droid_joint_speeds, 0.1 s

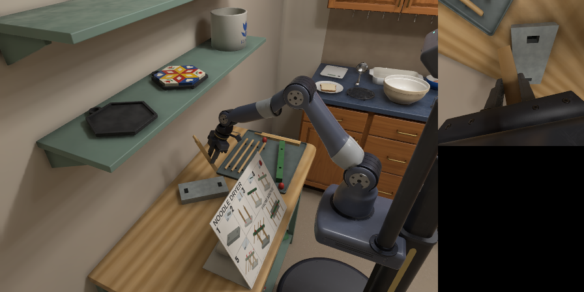R joints 5 51 66 18 46 -69, 680 0 1000, 32 20 -93, -78 61 -14, 29. Torso joints 582. Base. Camera 139 984 1865, 37 -73 -58, -90 -44 -2

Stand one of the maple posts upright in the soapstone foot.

[-0.16, 0.11, -0.05, 0.74, -0.31, -0.04, 0.84, 0.000, 0.000, 0.000, 0.00]
